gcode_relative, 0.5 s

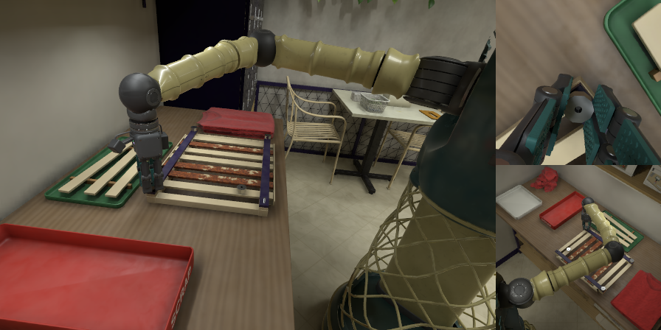R 739 -610 64, 0 0 -100, -21 -98 0, 24. Base. Camera 971 -38 457, -62 -61 -49, -73 68 8

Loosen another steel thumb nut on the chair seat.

G91 G1 X0.0 Y0.4 Z0.3 A0.0 B0.0 C54.3 S20.8
